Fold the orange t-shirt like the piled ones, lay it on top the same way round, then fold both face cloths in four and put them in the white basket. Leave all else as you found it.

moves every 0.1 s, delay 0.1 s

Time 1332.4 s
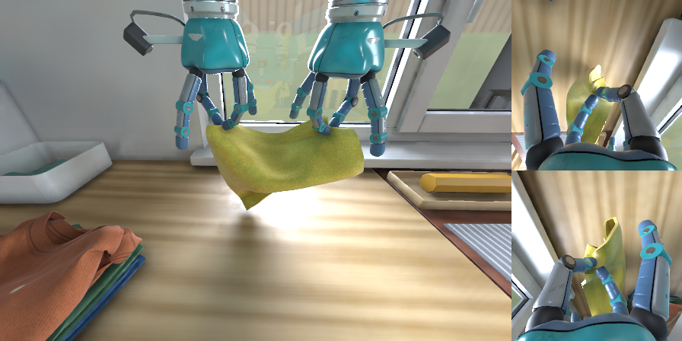C530 R528520321502599514416509447002t500491620i575500622m500507619r425500622e592445291 L488519322499599514420491560002t500509620i575500622m500494619r425500621e440422284 E500530

R500479509 L499479509
R500479509503500500500 L499479509502500499500
R500479509503500500500 L500479509503500500500
R499479509503500500500 L500479509504500500500
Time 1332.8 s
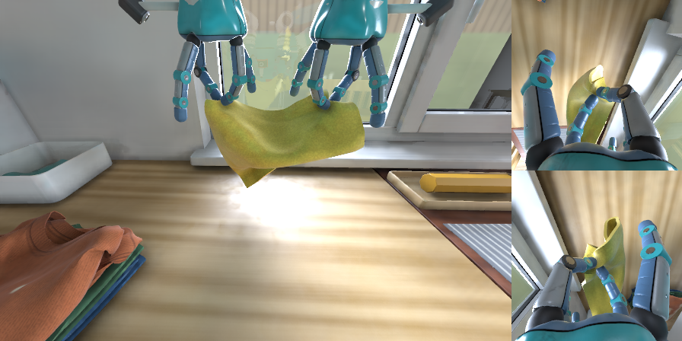C530 R528511325501598517416510447002t500491620i575500622m500507619r425500622e593442290 L488510327501599517420490559002t500509620i575500622m500494619r425500621e437420283 E500530

R500480509503500500500e499489496 L500479508504500500500
R500482508503500500500 L499482508503500500500
R500485507503500500500 L499484507502500500500
R500488505t500513492 L500488505502500500500
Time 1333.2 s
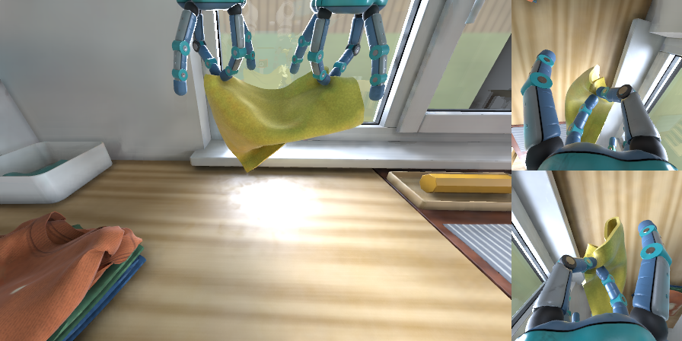C530 R528503330501598522416513448002t500491620i575500622m500507619r425500622e592438288 L488502331501598522420487559002t500509620i575500622m500494619r425500621e436417281 E500530

R500490503502500500500 L500491503
R500494501 L500494501
L500497500
hold
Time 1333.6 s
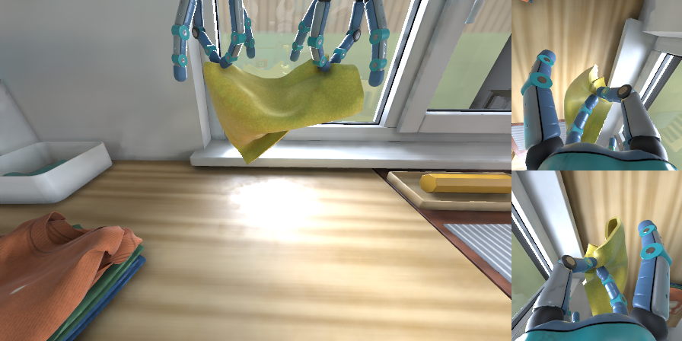C530 R528500331501597524416514448002t500491620i575500622m500507619r425500622e592437288 L488499333501597524420486558002t500509620i575500622m500494619r425500621e435416280 E500530

R500499499
hold
hold
hold
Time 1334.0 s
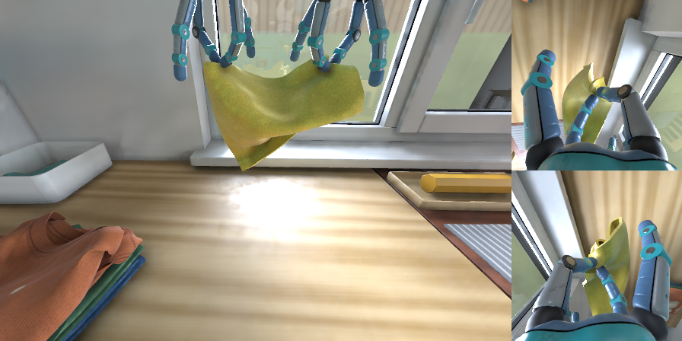C530 R528500331501597524416514448002t500491620i575500622m500507619r425500622e592437288 L488499333501597524420486558002t500509620i575500622m500494619r425500621e435416280 E500530

hold
hold
hold
hold
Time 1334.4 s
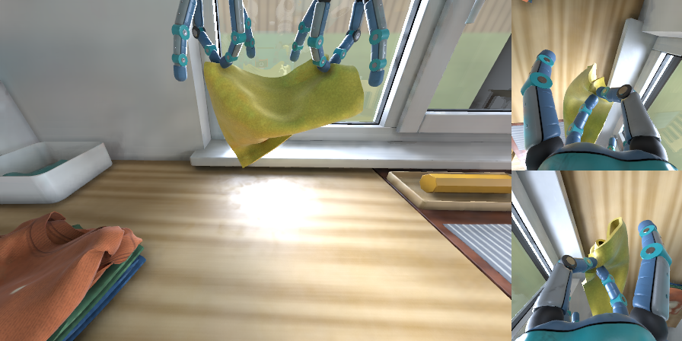C530 R528500331501597524416514448002t500491620i575500622m500507619r425500622e592437288 L488499333501597524420486558002t500509620i575500622m500494619r425500621e435416280 E500530

hold
hold
hold
hold
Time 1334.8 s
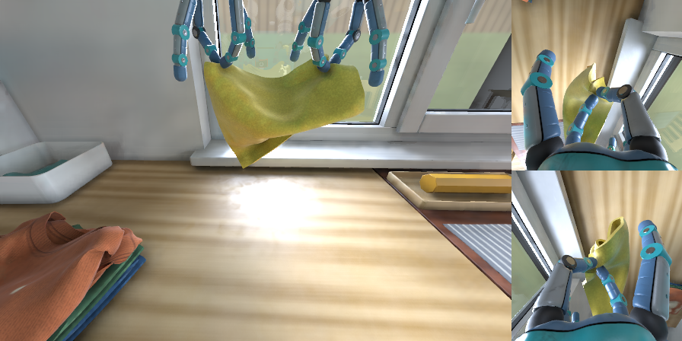C530 R528500331501597524416514448002t500491620i575500622m500507619r425500622e592437288 L488499333501597524420486558002t500509620i575500622m500494619r425500621e436416280 E500530

hold
hold
hold
hold
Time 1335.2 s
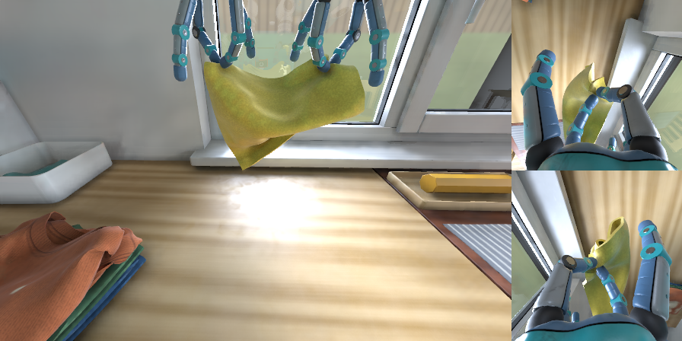C530 R528500331501597524416514448002t500491620i575500622m500507619r425500622e592437288 L488499333501597524420486558002t500509620i575500622m500494619r425500621e436416280 E500530

hold
hold
hold
hold
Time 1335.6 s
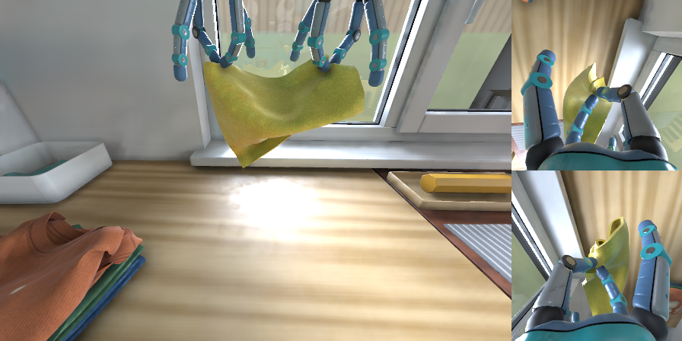C530 R528500331501597524416514448002t500491620i575500622m500507619r425500622e592437288 L488499333501597524420486558002t500509620i575500622m500494619r425500621e436416280 E500530

hold
hold
hold
hold
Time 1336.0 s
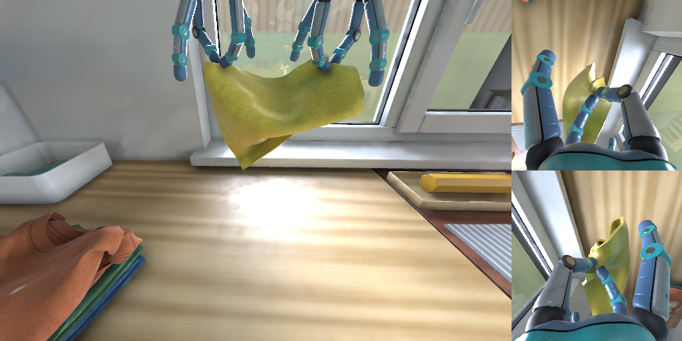C530 R528500331501597524416514448002t500491620i575500622m500507619r425500622e592437288 L488499333501597524420486558002t500509620i575500622m500494619r425500621e435416280 E500530

hold
hold
R499497498498499501500 L500495498
R499495498496499501500 L499491497499500500500
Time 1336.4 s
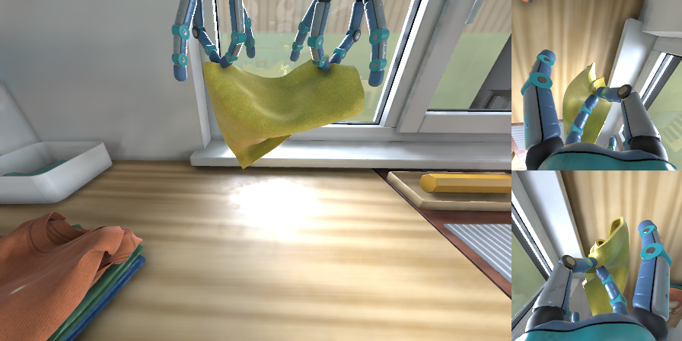C530 R528500331501597524416514448002t500491620i575500622m500507619r425500622e592437288 L488499333501597524420486558002t500509620i575500622m500494619r425500621e435416280 E500530

R499493497494498502500 L499487496498500500500
R498492496493497503500 L499485495497500500500
R498491497491497504500 L499483495496500500500
R498491497489497504500 L499481495496500500500
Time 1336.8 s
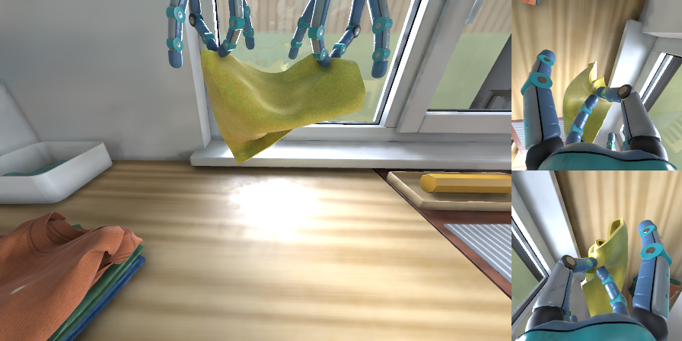C530 R527498330497599516417507445001t500492620i575500622m500507619r425500622e592438288 L487494331501598521420488559002t500509620i575500622m500494619r425500621e434415279 E500530

R497492496489497504500 L499481494496500500500
R497494496489496505500 L500482494496500500500
R497495497489496505500 L499483494496500500500
R497497498490497505500 L500484494495500500500
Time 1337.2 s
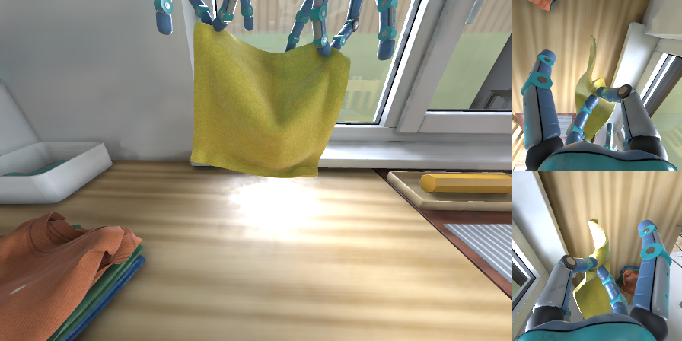C530 R526495329490600499420492440001t500492620i575500622m500507619r425500622e592441289 L487487329500599515420491560002t500509620i575500622m500494619r425500621e432414278 E500530

R497498497496497507500 L500485495496500500500
R497500496503497509500 L500487494497500500500
R498501496506497510500e518502494 L500487494497500500500
R497502497506498511500 L500488494497500500500
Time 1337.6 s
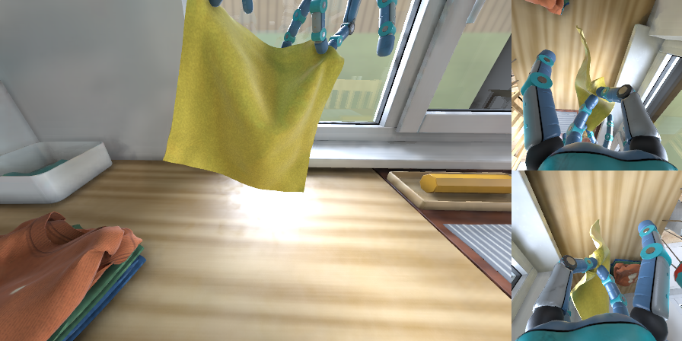C530 R525495328480598492425480437001t500492620i575500622m500507619r425500622e594444290 L487481327501600509420495560002t500509620i575500622m500494619r425500621e432413277 E500530

R496502498505498510500 L500491495497500500500
R497503498504498508500 L500493496
R497502498504498506500 L500494497498500500500
R498501498503499505500 L500495497
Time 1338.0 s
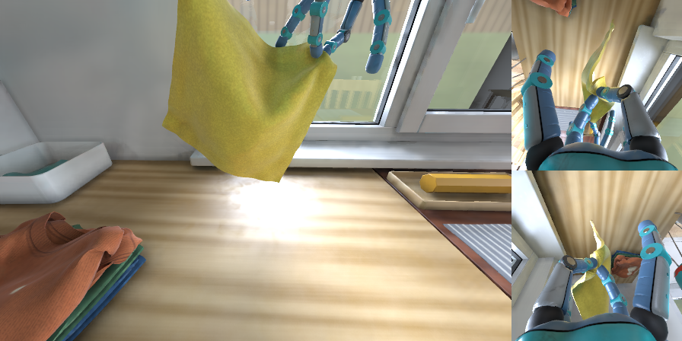C530 R523496327467594499430475433001t500492620i575500622m500507620r425500622e601446288 L487478325500600505420497560002t500509620i575500622m500494619r425500621e431413277 E500530

L500497498
hold
hold
R500499499
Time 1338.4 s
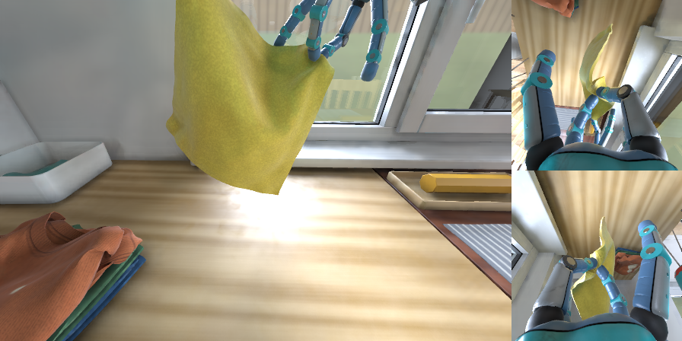C530 R522497327463593501432474432001t500492620i575500622m500507620r425500622e603447287 L487476325500600504420498560002t500509620i575500622m500494619r425500621e431413277 E500530

hold
hold
hold
hold
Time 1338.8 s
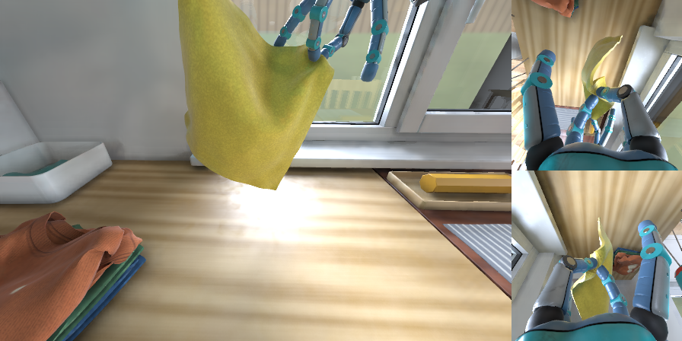C530 R522497327463593501432474432001t500492620i575500622m500507620r425500622e603448287 L487476325500600504420498560002t500509620i575500622m500494619r425500621e431413277 E500530

hold
hold
hold
Rt500511493i501500500m500484489r499500500
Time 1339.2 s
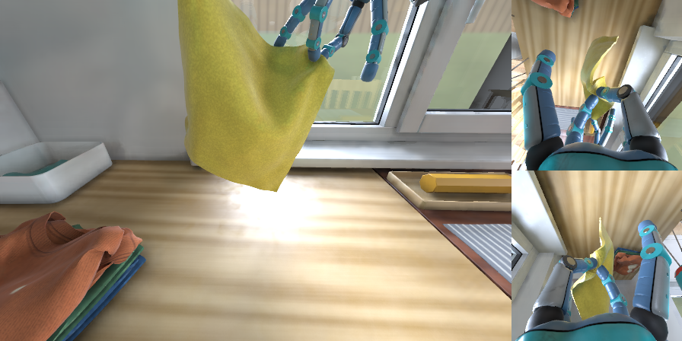C530 R522497327463593501432474432001t500492620i575500622m500507620r425500622e603448287 L487476325500600504420498560002t500509620i575500622m500494619r425500621e431413277 E500530

R501498499t500505497i507500497m500491495r493500496
Rt500495501i512500494m500504501r484500490
R501498499t500490503i516500490m500510503r486500491
R501498499t500486503i514500490m500516503r489500492
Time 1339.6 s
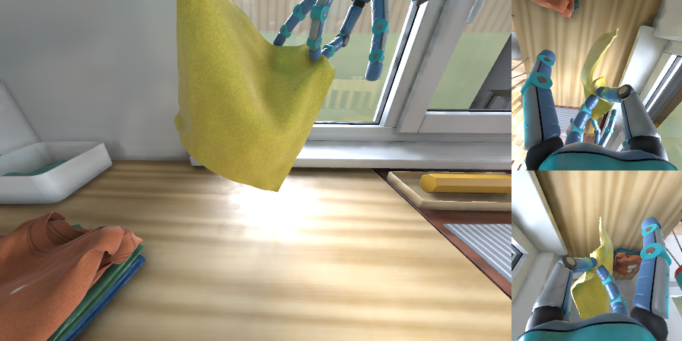C530 R522497327463593501432474432003t500491621i582500619m500508620r418500619e603447287 L487476325500600504420498560002t500509620i575500622m500494619r425500621e431413277 E500530

R502498499t500492502m500510503r493500495
Rt500492500m500510501
R501498499t500496500i502500498m500505500r497500498
Rr498500498
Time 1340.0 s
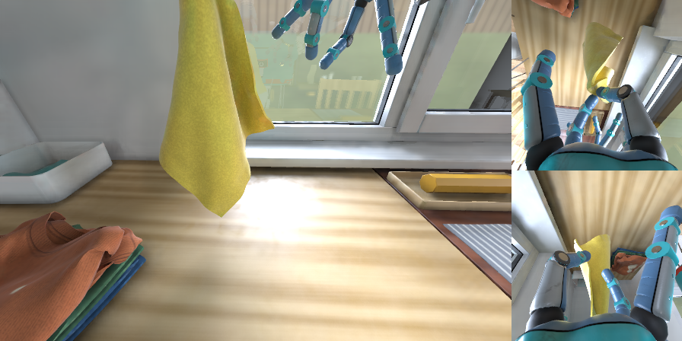C530 R523497327463593501432474432029t500478623i595500610m500521623r406500610e604448287 L487476325500600504420498560002t500509620i575500622m500494619r425500621e431413277 E500530

R500498499i501500499
Ri502500498
hold
hold
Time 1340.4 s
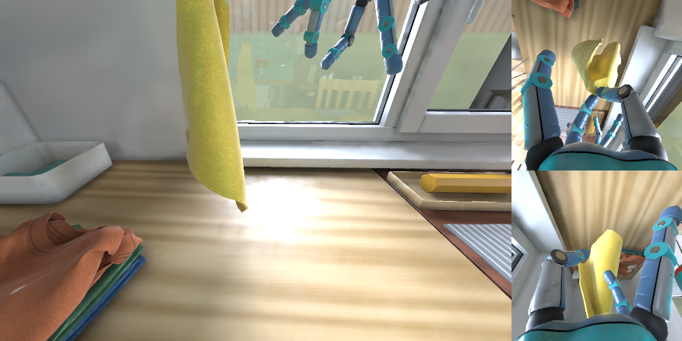C530 R523497327463593501432474432035t500475623i594500610m500524623r404500609e604447287 L487476325500600504420498560002t500509620i575500622m500494619r425500621e431413277 E500530

hold
hold
Ri503500497
hold
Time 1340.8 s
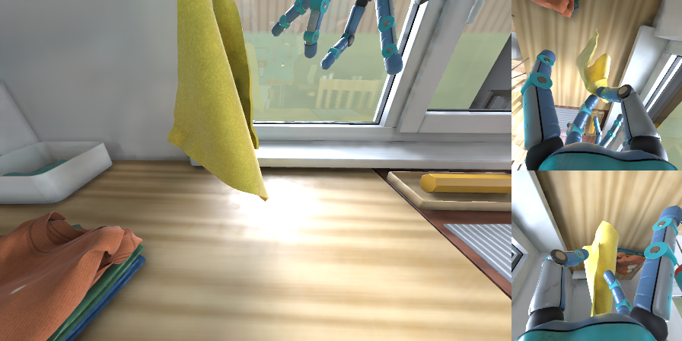C530 R523497327463593501432474432035t500475623i594500610m500524623r404500608e604447287 L487476325500600504420498560002t500509620i575500622m500494619r425500621e431413277 E500530

hold
Ri502500498
hold
R502498499501499501500
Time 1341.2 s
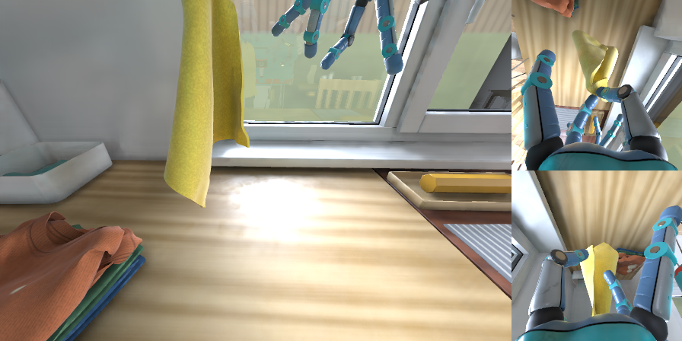C530 R523497327463593501432474432035t500475623i594500610m500524623r404500608e604447287 L487476325500600504420498560002t500509620i575500622m500494619r425500621e431413277 E500530

R505499499502497503500t500499500m500501500
R509500499503496505500 L500498498
R512500499503494506500t500499500m500502500 L500497498499500500500
R514501499504493507500t500499500m500501500
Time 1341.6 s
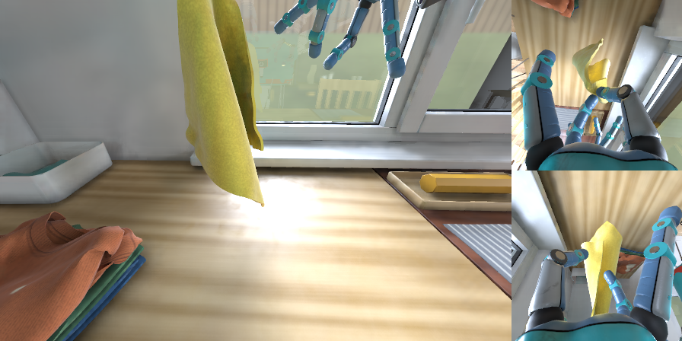C530 R525497327459591502435473429037t500475623i594500611m500525623r404500608e607449285 L487476324500600504420498560002t500509620i575500622m500494619r425500621e431413277 E500530

R515502499505492508500t500499500m500501500 L500497499499500501500
R516504499506491509500m500501500 L501497498499500501500
R515505499506491509500t500499500 L501497498499500500500
R513506499505492509500i503500497m500501500 L500497498499500500500
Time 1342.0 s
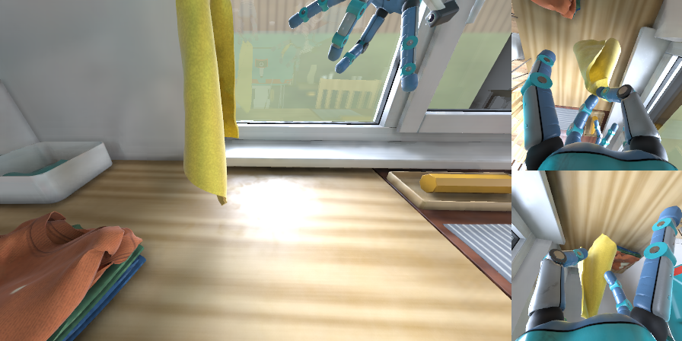C530 R531498327448586503448472420039t500474623i594500611m500526623r404500608e616454281 L487476324500600502420498560002t500509620i575500622m500494619r425500621e432413277 E500530

R511507499505492509500t500499500m500501500e516513489 L499497499499500500500
R509507499506492509500i502500498 L500498499499500500500
R508508498507492509500 L500498499
R507510498507492509500 L500498499
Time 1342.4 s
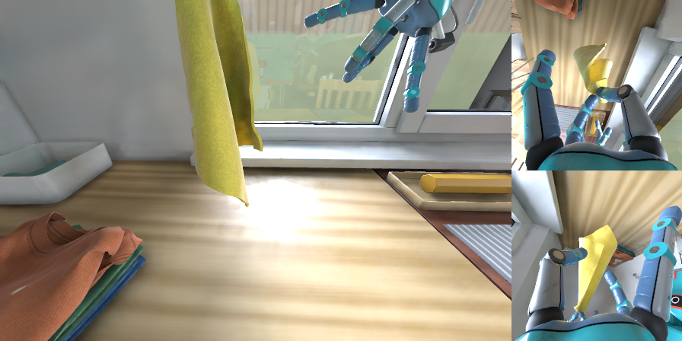C530 R536502327437578503462473412041t500473623i594500611m500527623r404500608e623461276 L487476324500600500420499560002t500509620i575500622m500494619r425500621e432413278 E500530

R507511499508493509500
R506513499508494509500i502500498 L500497499
R506515498508494509500
R505518498508494509500
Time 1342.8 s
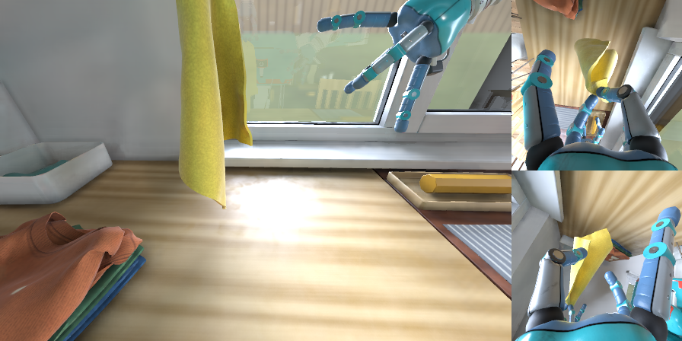C530 R539507327427568504475480405041t500473623i593500611m500527623r404500608e628469272 L487475324500600500420500560002t500509620i575500622m500494619r425500621e432413278 E500530

R505519499508494509500i502500498
R504521499508494509500e505524492
R503521498509494509500i502500498e503524493 L500498499
R502521498508494508500i502500498e501529493
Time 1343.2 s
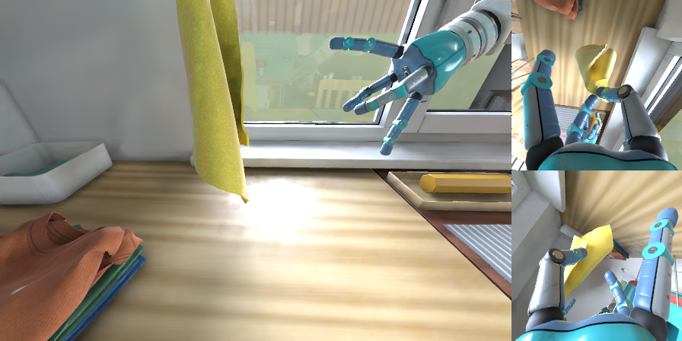C530 R541515327418558505486489402041t500473623i592500612m500527623r404500608e630479268 L487475324500600500420500560002t500508620i575500622m500494619r425500621e432413277 E500530

R501518499507495507500i502500498e498531494
R501515499505496505500i502500498e497527495
R501511499504497504500e497521496
R500506498e498514497
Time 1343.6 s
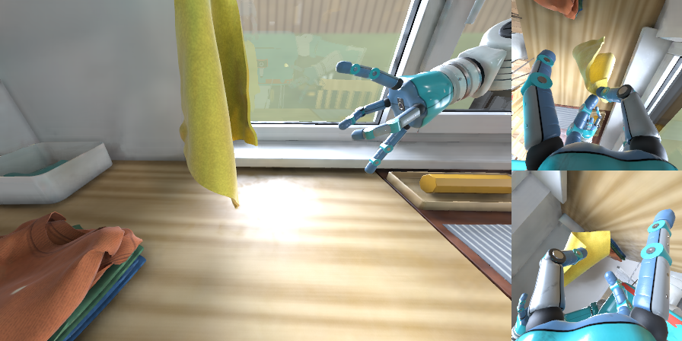C530 R542524327413549504495498400041t500473623i590500614m500527623r404500608e630491266 L487475324500600500420500560002t500508620i575500622m500494619r425500621e432413277 E500530

Ri504500497e499505499
hold
hold
Ri503500497
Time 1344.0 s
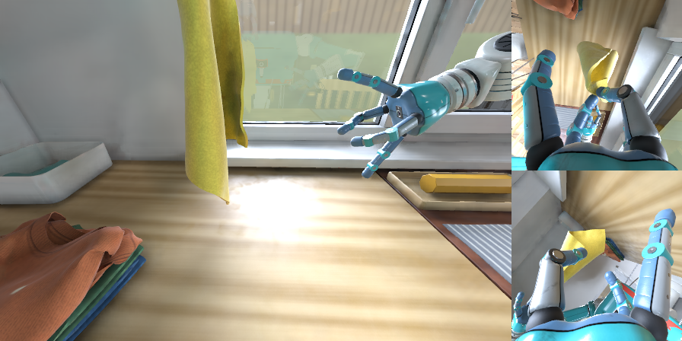C530 R542526326412547503496500400041t500473623i592500613m500527623r404500608e630495265 L487475324500600500420500560002t500508620i575500622m500494619r425500621e432413277 E500530

Ri503500497
Ri503500497
Ri502500498
hold
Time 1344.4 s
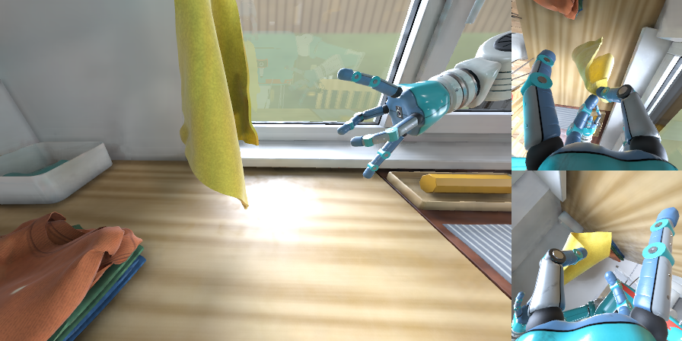C530 R542526326412547503496500400041t500473623i593500612m500527623r404500608e630494265 L487475324500600500420500560002t500508620i575500622m500494619r425500621e432413277 E500530

hold
Ri502500498
Ri502500498
hold
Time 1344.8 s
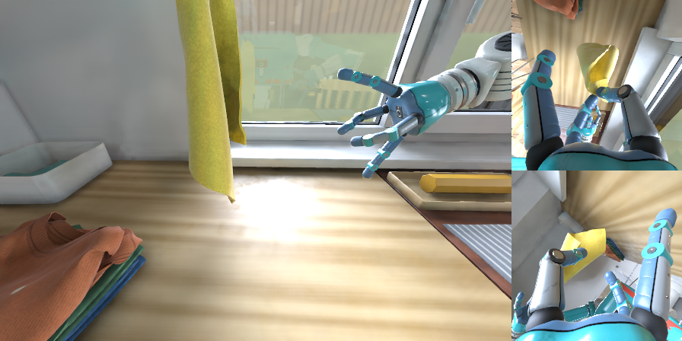C530 R542526326412547503496500400041t500473623i591500613m500527623r404500608e630494265 L487475324500600500420500560002t500508620i575500622m500494619r425500621e432413277 E500530

hold
hold
Ri504500497
hold
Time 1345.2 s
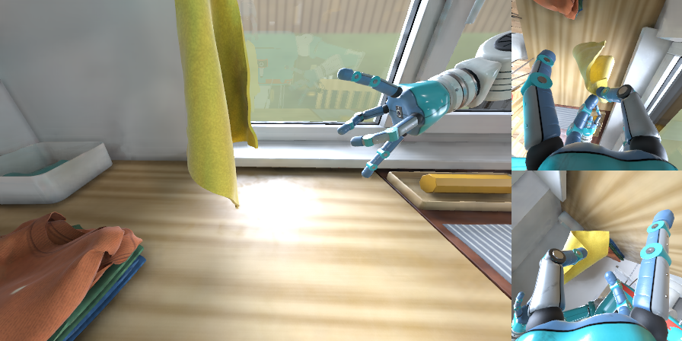C530 R542526326412547504496500400041t500473623i590500614m500527623r404500608e630494265 L487475324500600500420500560002t500508620i575500622m500494619r425500621e432413277 E500530

hold
Ri503500497
Ri503500497
Ri503500497
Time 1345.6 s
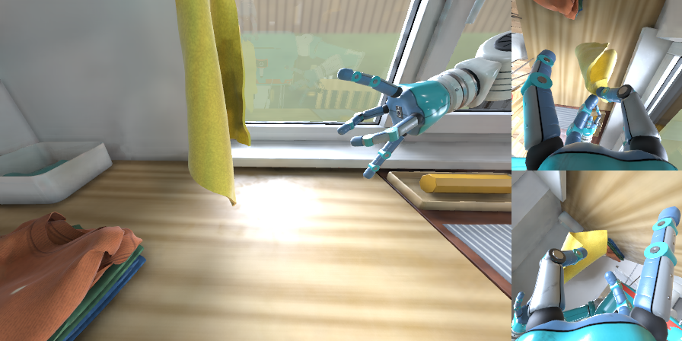C530 R542526326412547504496500400041t500473623i593500611m500527623r404500608e630494265 L487475324500600500420500560002t500508620i575500622m500494619r425500621e432413277 E500530

hold
hold
hold
hold
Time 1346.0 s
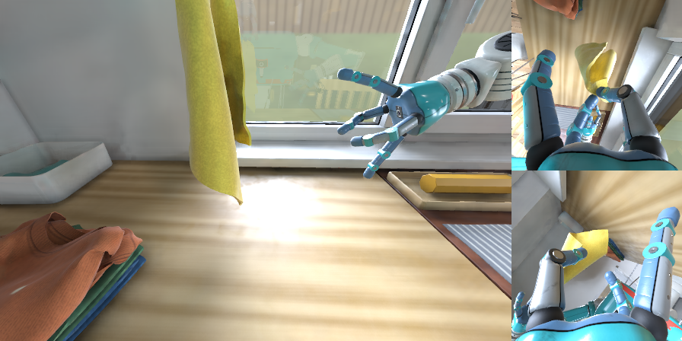C530 R542526326412547503496500400041t500473623i593500611m500527623r404500608e630494265 L487475324500600500420500560002t500508620i575500622m500494619r425500621e432413277 E500530

hold
hold
hold
hold
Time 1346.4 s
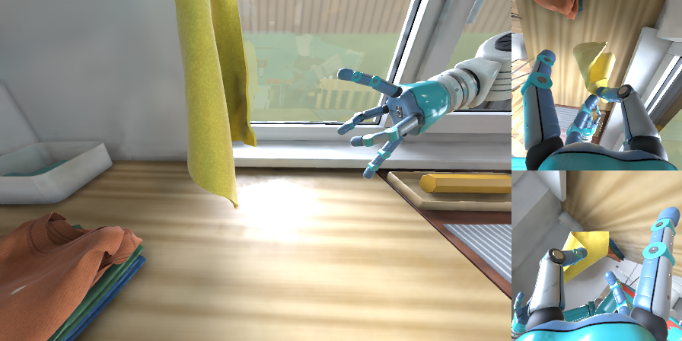C530 R542526326412547503496500400041t500473623i593500611m500527623r404500608e630494265 L487475324500600500420500560002t500508620i575500622m500494619r425500621e432413277 E500530

hold
hold
hold
hold
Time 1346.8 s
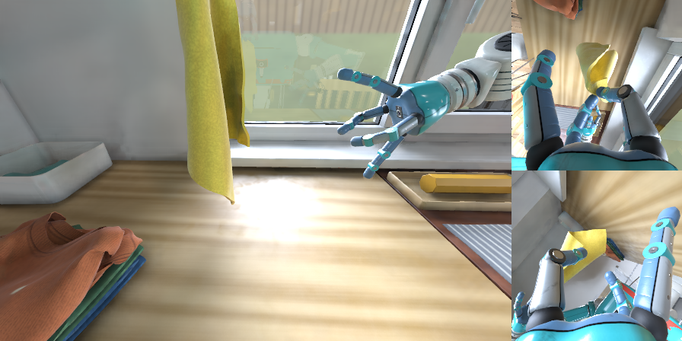C530 R542526326412547503496500400041t500473623i593500611m500527623r404500608e630494265 L487475324500600500420500560002t500508620i575500622m500494619r425500621e432413277 E500530

hold
hold
hold
hold
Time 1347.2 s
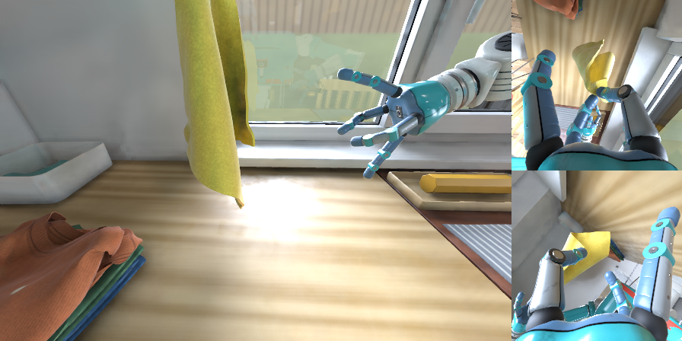C530 R542526326412547503496500400041t500473623i593500611m500527623r404500608e630494265 L487475324500600500420500560002t500508620i575500622m500494619r425500621e432413277 E500530

hold
hold
hold
hold
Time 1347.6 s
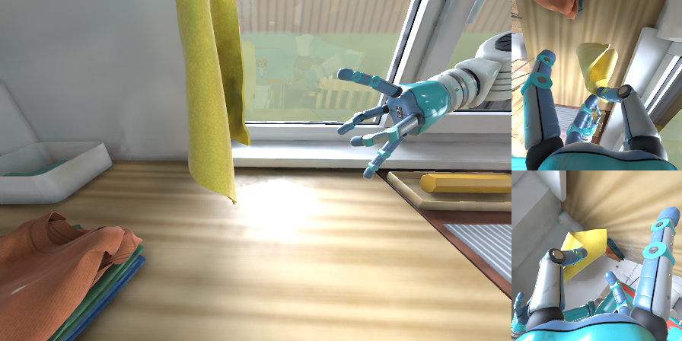C530 R542526326412547503496500400041t500473623i593500611m500527623r404500608e630494265 L487475324500600500420500560002t500508620i575500622m500494619r425500621e432413277 E500530

hold
hold
hold
hold
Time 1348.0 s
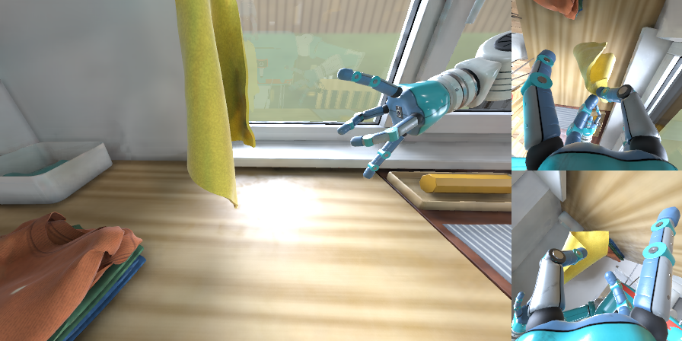C530 R542526326412547503496500400041t500473623i593500611m500527623r404500608e630494265 L487475324500600500420500560002t500508620i575500622m500494619r425500621e432413277 E500530

hold
hold
hold
hold
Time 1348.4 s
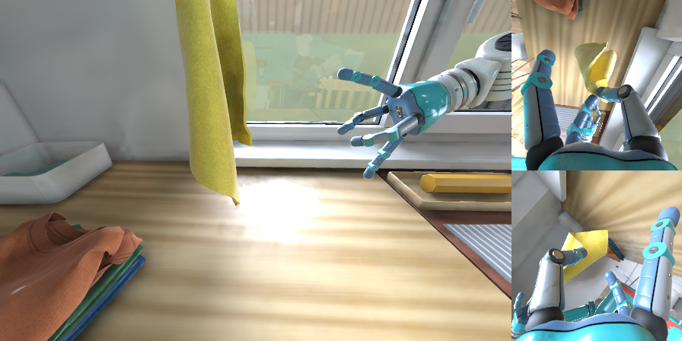C530 R542526326412547503496500400041t500473623i593500611m500527623r404500608e630494265 L487475324500600500420500560002t500508620i575500622m500494619r425500621e432413277 E500530

hold
hold
hold
hold
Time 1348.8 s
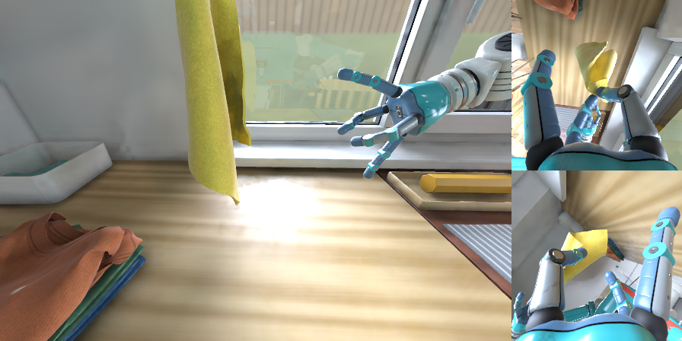C530 R542526326412547503496500400041t500473623i593500611m500527623r404500608e630494265 L487475324500600500420500560002t500508620i575500622m500494619r425500621e432413277 E500530

hold
hold
hold
hold
